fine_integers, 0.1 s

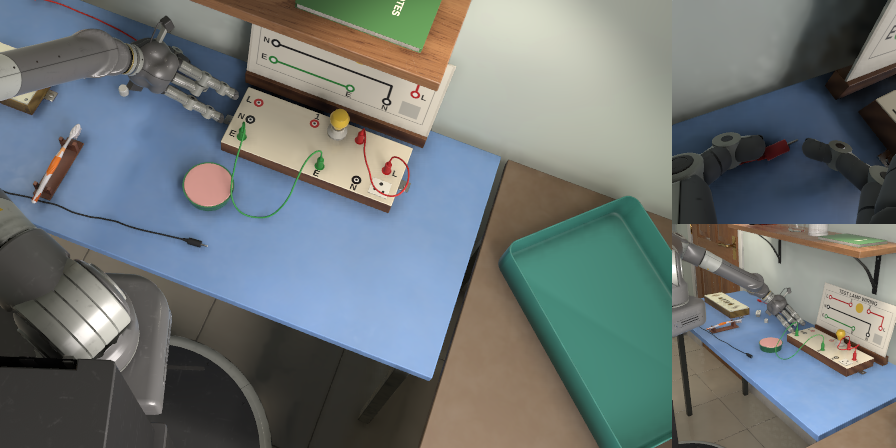R 730 -80 14, 41 -60 -69, -75 -65 12, 38, tips 0 -32 158, 30 125 157, 0 30 160, -30 124 157. Base. Camera -256 -244 1410, 42 -9 -90, 1 -99 11
73044,-8020,1365,23445,-9997,9269,3825,0,-3198,15764,3034,12460,15696,0,2957,16004,-3034,12437,15720,0,0,0

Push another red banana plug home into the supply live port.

73178,-7908,3348,23138,-10587,8984,3856,0,-3187,15757,3034,12456,15701,0,3039,16022,-3034,12464,15695,-11,0,-1
